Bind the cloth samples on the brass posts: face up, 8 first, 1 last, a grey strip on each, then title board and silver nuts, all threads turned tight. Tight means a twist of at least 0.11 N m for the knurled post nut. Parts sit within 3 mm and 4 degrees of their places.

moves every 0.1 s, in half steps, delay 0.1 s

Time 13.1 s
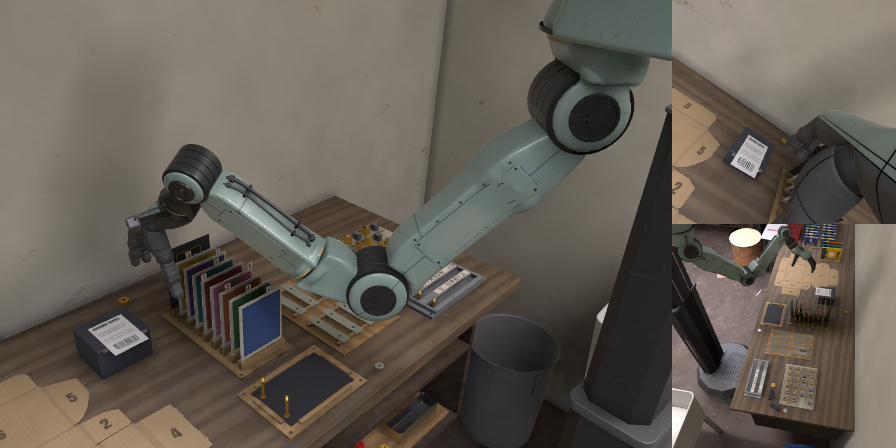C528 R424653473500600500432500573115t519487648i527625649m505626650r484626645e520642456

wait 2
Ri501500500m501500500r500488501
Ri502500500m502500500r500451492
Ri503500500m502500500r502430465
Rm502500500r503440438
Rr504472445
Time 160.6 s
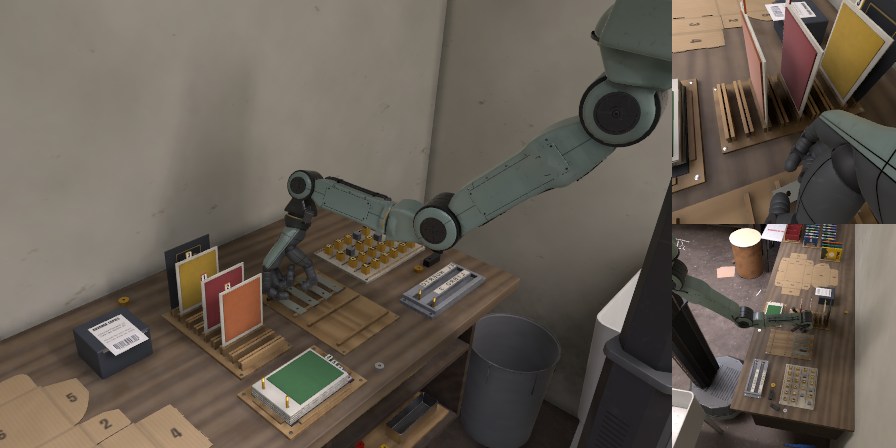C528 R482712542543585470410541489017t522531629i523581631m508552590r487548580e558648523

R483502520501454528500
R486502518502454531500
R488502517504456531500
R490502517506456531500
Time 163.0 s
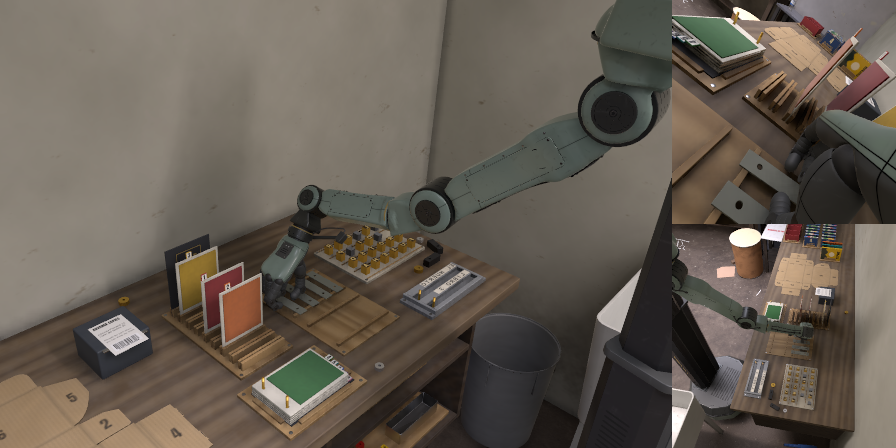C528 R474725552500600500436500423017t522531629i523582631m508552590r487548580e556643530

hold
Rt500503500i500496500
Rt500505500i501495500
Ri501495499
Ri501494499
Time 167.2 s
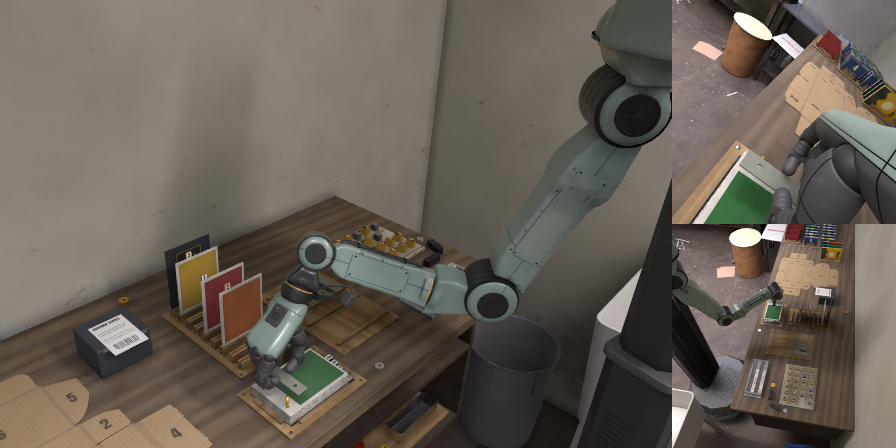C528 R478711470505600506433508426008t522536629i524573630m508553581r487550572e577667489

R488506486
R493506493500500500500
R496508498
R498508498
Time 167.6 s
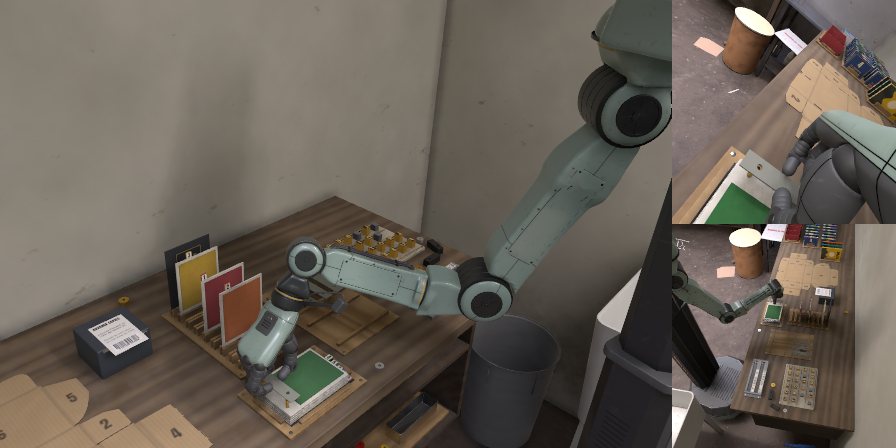C528 R476712468507599508433510427008t522536629i524573630m508553581r487550572e573665487

R500508498
R500508498
R500508500
R500508502
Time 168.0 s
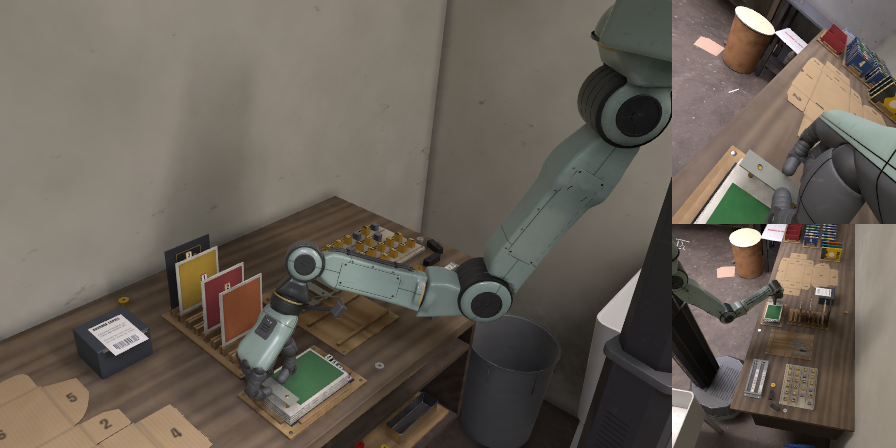C528 R475714467507599508433510427008t522536629i524573630m508553581r487550572e573665487

R500508502
R500508500
R500506500
R502504498
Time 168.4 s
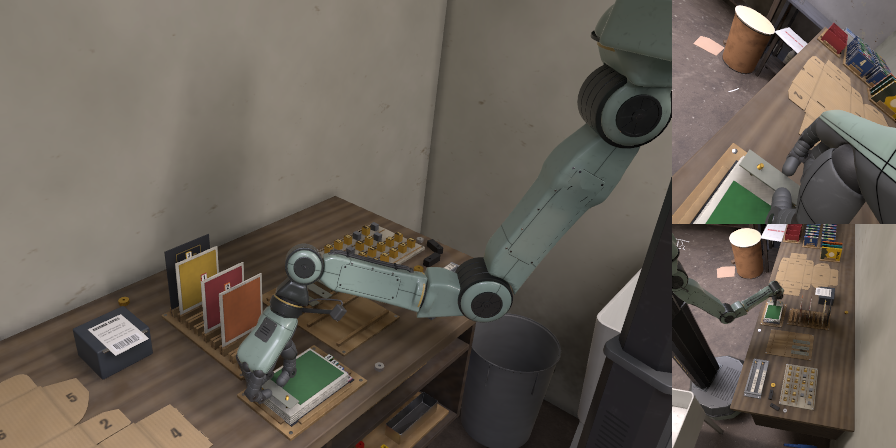C528 R475716468507599508433510427008t522536629i524573630m508553581r487550572e573665487

R502504498
R500504500
R500506502496500503500
R500506502493500507500
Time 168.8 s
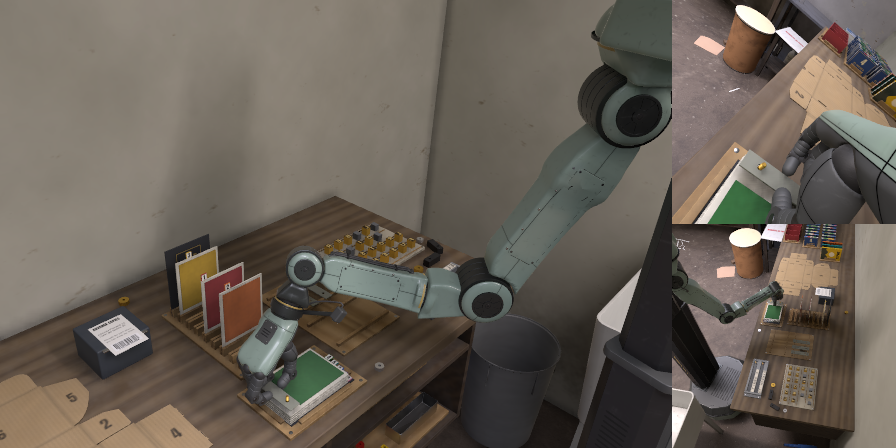C528 R475717467506600507433509427008t522536629i524573630m508553581r487550572e574665487

R502508502491500509500
R502508502489500509500
R502506500493500507500
R500502500
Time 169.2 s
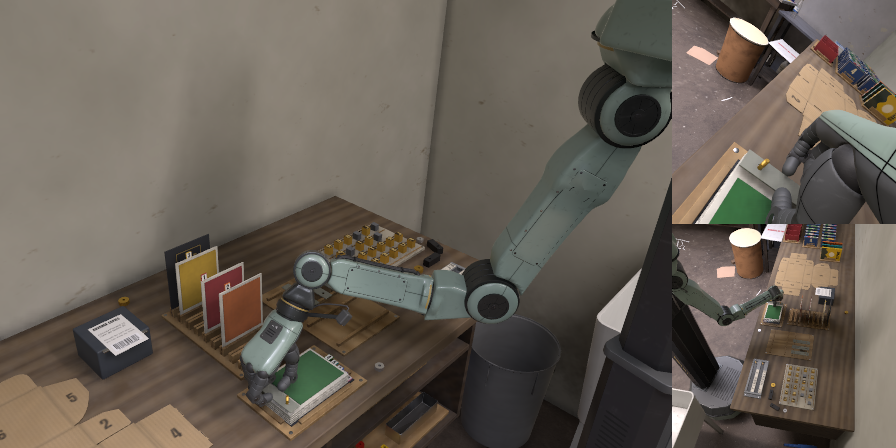C528 R475719467501600501433501426008t522536629i524573630m508553581r487550572e577667488

hold
hold
Rt500502500i500497499
Rt500501500i500499500
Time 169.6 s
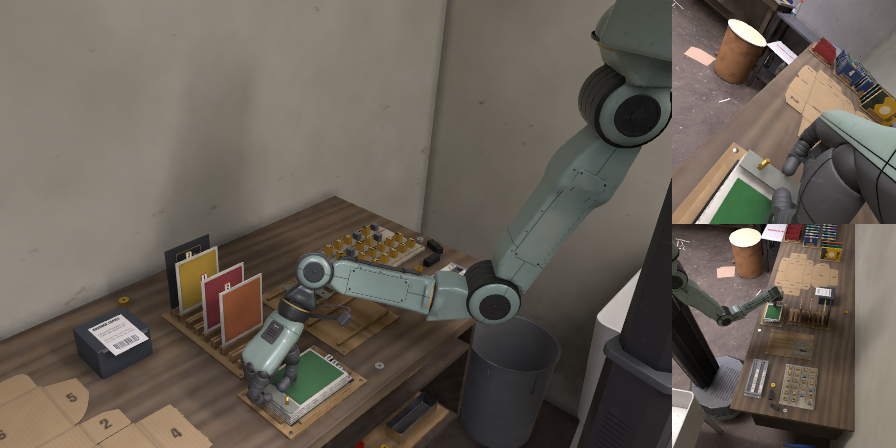C528 R475719467499600500432499426008t522536629i524573630m508553581r487550572e578667489

Rt500499500i500501500
hold
Rt500498500i500502500
Rt500496500i499505500m500500503r500499503
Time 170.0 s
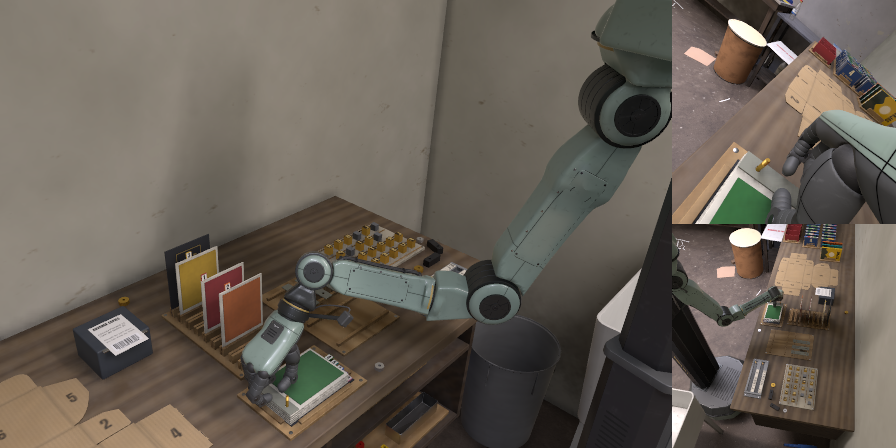C528 R475719467499600500432499426009t522535629i524574630m508553581r487550572e578667489

Rt500495500i499507500m500500506r500499505
Rt500497500m500500506r500499506
Rm500500505
Rm500500503r500500503
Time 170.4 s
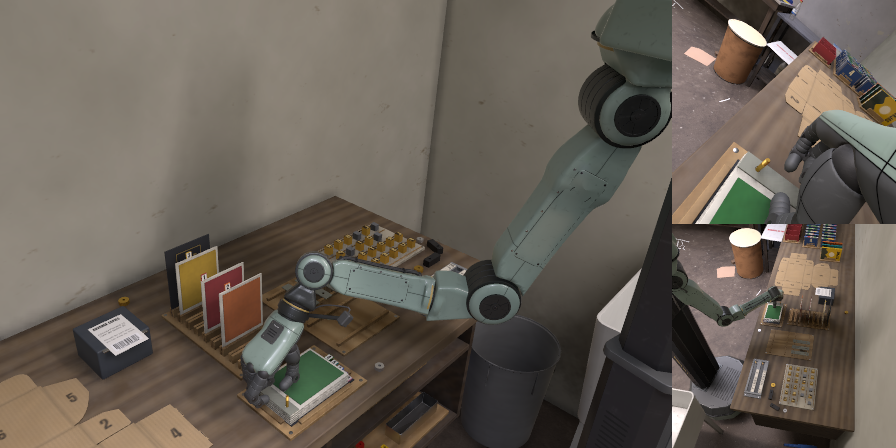C528 R475719467499600500432499426017t522531629i523581631m508553587r487548577e578667489

R500494500
R500480500m500500501
R502462500500502500500
R502448502500504500500
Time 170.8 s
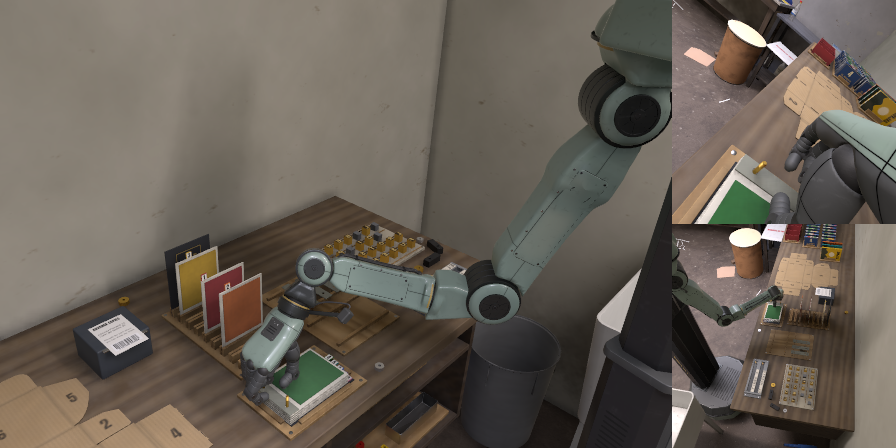C528 R475716467499600500432499426017t522531629i523581631m508552589r487548579e578667489

R505444505500510498500
R509448509500520498500
R511458511498526500500
R509470509500522500500
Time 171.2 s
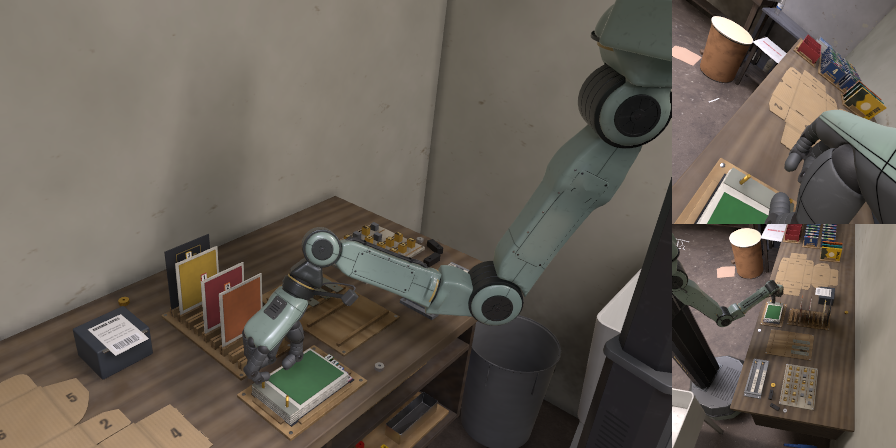C528 R476705468499600500426499432017t522531629i523581631m508552589r487548579e579668488

R505480507500516500500
hold
hold
R500500500
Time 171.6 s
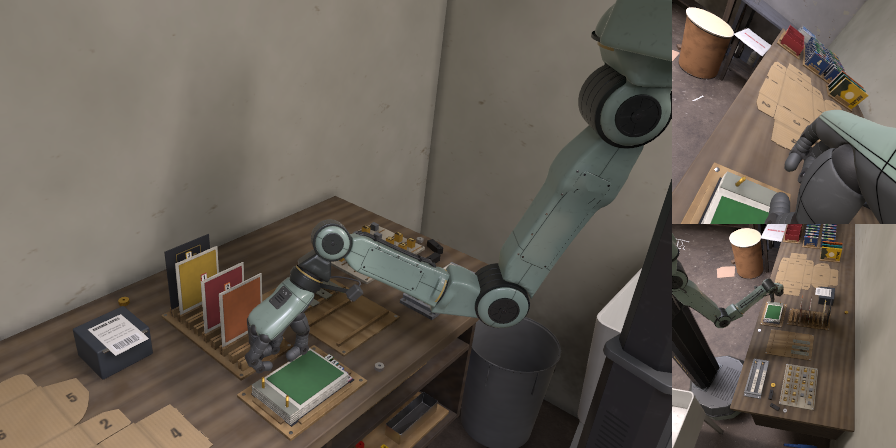C528 R478701470499600500418499442017t522531629i523581631m508552589r487548579e582669488

hold
Ri500501501
Rt501495508i499508510m500500510
Rt500481518i501523519m498511535
Rt501470519i505536517m499544555
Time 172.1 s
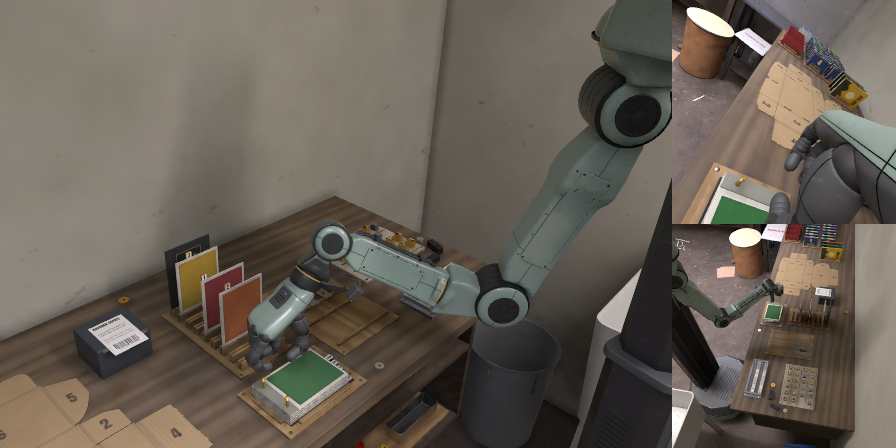C528 R478701470499600500419499442019t522530631i523584634m508552592r487548579e582669488

Rt500464510i507532507m500569547
Rt498476502i507515500m502552525
Rt497488499i504507498m502530503
Rt497495499m501513499
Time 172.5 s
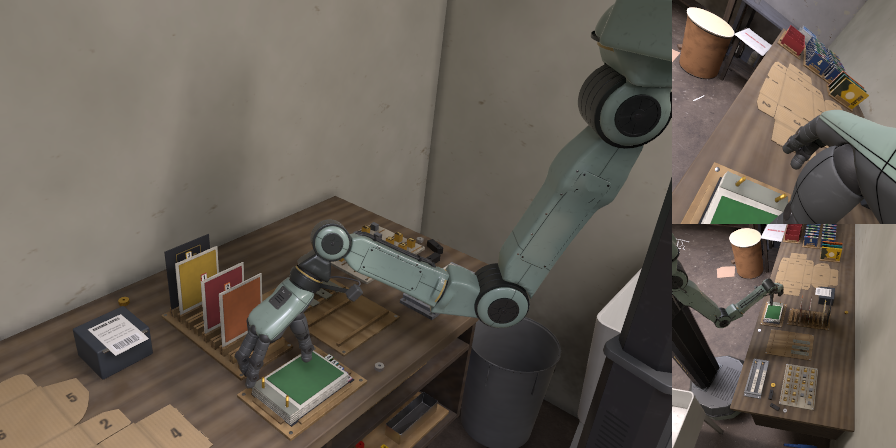C528 R478701470499600500419499442098t523496649i528621650m507605649r487548579e582669488

hold
hold
R495494505500504500500t500502501i500494501m500494500
R488486515500508498500t500506501i500490501m500490500
